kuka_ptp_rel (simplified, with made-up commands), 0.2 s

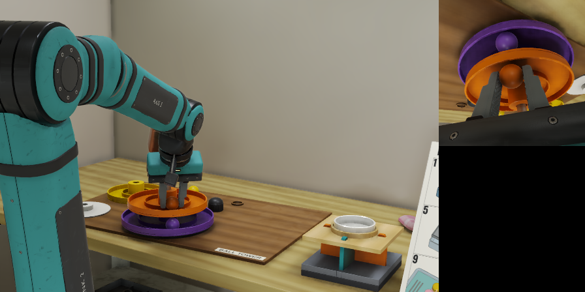R joints -36 -16 125 16 48 -37, 442 335 85, 19 40 -90, -90 43 0, 28. Camera -343 -861 507, 59 78 -21, 80 -61 1

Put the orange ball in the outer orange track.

PTP_REL {A1 0.02, A2 0.06, A3 -0.02, A4 0.02, A5 -0.03, A6 -0.04}
GRIP(26.2)
